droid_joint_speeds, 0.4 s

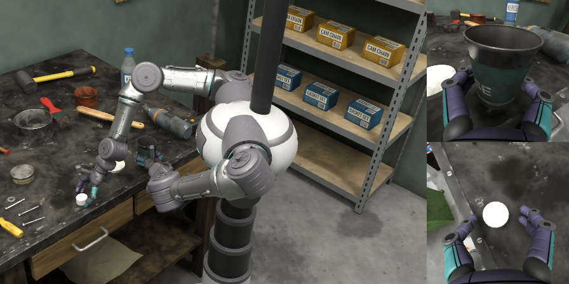R joints 99 8 30 85 41 19 12, 434 -70 16, 50 22 -84, 40 -92 0, 55, tips 0 -33 96, 8 33 97, -8 33 97. L joints 55 -17 61 61 121 -27 -138, 263 -256 35, 32 -92 -21, -95 -33 0, 50, tips 0 31 95, 8 -30 97, -8 -30 97. Torso joints 322. Camera 210 1005 990, -10 -81 -58, -99 6 8

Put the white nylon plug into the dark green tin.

[0.02, -0.02, -0.02, -0.01, 0.03, -0.02, -0.01, 0.66, 0.000, 0.026, 0.000, 0.000, -0.034, 0.000, 0.000, -0.035, 0.000, 0.00, 0.00, 0.00, 0.00, 0.00, 0.00, 0.00, 0.57, 0.000, 0.000, 0.000, 0.000, 0.000, 0.000, 0.000, 0.000, 0.000, 0.000]
